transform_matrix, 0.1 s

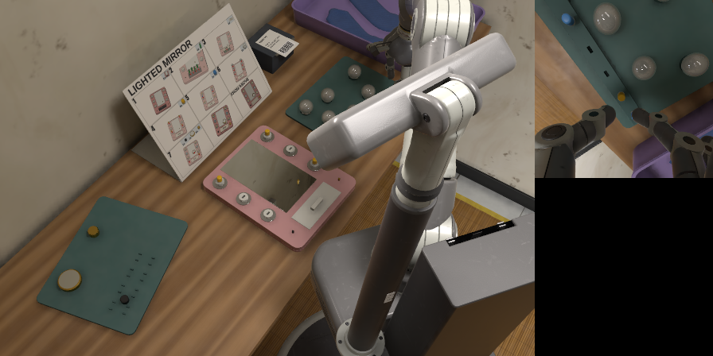R 656 -282 105, 6 0 -100, 100 -5 6, 21, tips 0 -23 176, 30 125 157, 0 21 178, -30 116 164. Base. Camera -357 430 1270, 55 -18 -81, -31 -95 0
matrix: 0.047 0.997 0.063 0.656 0.999 -0.047 0.000 -0.282 0.003 0.063 -0.998 0.105; gripper: 0.021; thumb: 0.000 -0.023 0.176; index: 0.030 0.125 0.157; middle: 0.000 0.021 0.178; ring: -0.030 0.116 0.164
base: 0.000 0.000 0.000

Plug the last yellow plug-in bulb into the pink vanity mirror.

matrix: 0.047 0.997 0.062 0.656 0.999 -0.047 0.000 -0.282 0.003 0.062 -0.998 0.076; ring: -0.030 0.122 0.159
